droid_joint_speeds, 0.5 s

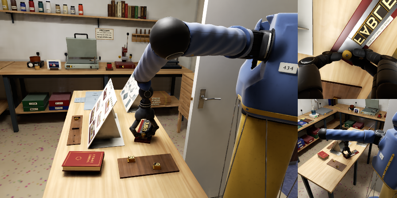R joints 96 20 118 127 61 -14 -9, 267 -668 30, -1 0 -100, -73 69 0, 27, tips 0 -26 159, 15 24 160, -15 24 160. Torso joints 815. Base. Camera 1184 -284 624, -87 -35 -35, -39 92 6

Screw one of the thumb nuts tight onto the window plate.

[0.00, 0.00, 0.00, 0.00, 0.00, 0.00, -0.02, 0.87, 0.000, 0.008, 0.000, 0.000, -0.009, 0.001, 0.000, -0.010, 0.000, 0.000, 0.000, 0.000, 0.000]
